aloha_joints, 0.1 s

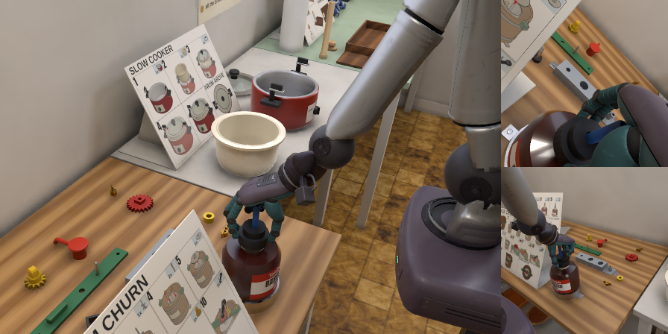R joints 13 18 25 138 37 -15 -35, 418 77 157, 0 1 -100, 100 10 0, 51, tips 15 13 124, 24 79 125, 6 78 125, -10 42 56, -22 42 51. Torso joints 730. Base. Camera 251 776 795, 21 -80 -56, -95 -30 7
[0.220, 0.322, 0.441, 2.408, 0.641, -0.267, -0.617, 0.53, 0.015, 0.013, 0.124, 0.024, 0.079, 0.125, 0.006, 0.078, 0.125, -0.010, 0.042, 0.056, -0.022, 0.042, 0.051, 0.730, 0.000, 0.000, 0.000]

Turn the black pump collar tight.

[-0.083, 0.317, 0.277, 2.385, 1.272, -0.430, -0.813, 0.37, 0.017, 0.039, 0.119, 0.023, 0.066, 0.123, 0.006, 0.066, 0.122, -0.011, 0.042, 0.057, -0.021, 0.041, 0.052, 0.730, 0.000, 0.000, 0.000]
